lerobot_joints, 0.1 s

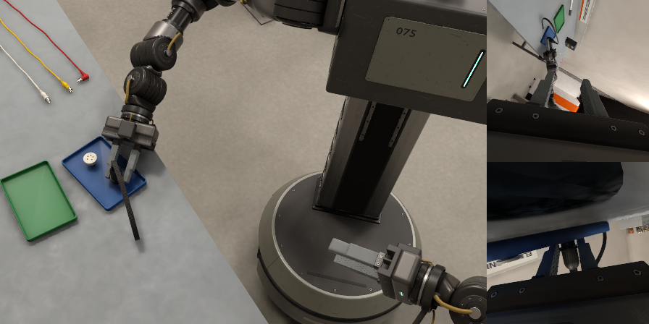R joints 127 141 -140 118 -17 -4 -128, 348 -574 26, 93 -2 -37, 2 100 -1, 29. L joints 72 7 -45 71 -73 24 150, 544 -109 279, -28 -92 -26, 15 -31 94, 45. Torso joints 727. Camera 970 -211 1095, -56 -8 -82, -22 97 5
{"right_j1.pos": 127.0, "right_j2.pos": 141.1, "right_j3.pos": -140.1, "right_j4.pos": 118.0, "right_j5.pos": -16.8, "right_j6.pos": -4.0, "right_j7.pos": -127.9, "right_grip.pos": 26, "left_j1.pos": 72.3, "left_j2.pos": 6.8, "left_j3.pos": -44.8, "left_j4.pos": 70.8, "left_j5.pos": -72.5, "left_j6.pos": 24.4, "left_j7.pos": 149.8, "left_grip.pos": 41, "t1.pos": 727.1}

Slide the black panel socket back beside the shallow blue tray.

{"right_j1.pos": 127.4, "right_j2.pos": 141.3, "right_j3.pos": -140.7, "right_j4.pos": 117.4, "right_j5.pos": -16.6, "right_j6.pos": -3.8, "right_j7.pos": -128.5, "right_grip.pos": 0, "left_j1.pos": 72.3, "left_j2.pos": 6.9, "left_j3.pos": -44.8, "left_j4.pos": 70.8, "left_j5.pos": -72.5, "left_j6.pos": 24.4, "left_j7.pos": 149.8, "left_grip.pos": 41, "t1.pos": 727.1}
